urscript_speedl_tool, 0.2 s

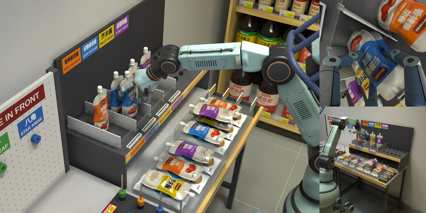R -69 925 1316, -54 79 29, -70 -62 36, 50, tips 0 -33 146, 29 17 147, -28 16 146. Base. Camera 1214, 3 60 80, 100 -4 0

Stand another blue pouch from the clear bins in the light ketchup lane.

speedl(in_tool([0.006, 0.003, 0.008, 0.00, 0.04, -0.05]), a=5)
rq_move(172)
set_thumb([0.000, 0.000, 0.000])
set_index([0.000, 0.000, 0.000])
set_middle([0.000, 0.000, 0.000])
set_base([0.000, 0.000, 0.00])
